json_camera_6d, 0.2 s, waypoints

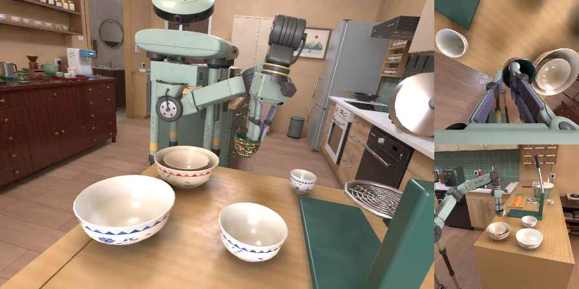R 105 -26 611, -22 93 29, -93 -10 -37, 13. Camera 1198, 10 -94 -34
{"arm": {"position": [0.105, -0.026, 0.611], "rotation": [0.312, 0.350, -0.883, -0.925, -0.100, -0.367], "gripper": 0.013}}

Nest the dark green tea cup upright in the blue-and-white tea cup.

{"arm": {"position": [0.176, -0.018, 0.618], "rotation": [0.582, 0.327, -0.745, -0.790, 0.008, -0.614], "gripper": 0.007}}
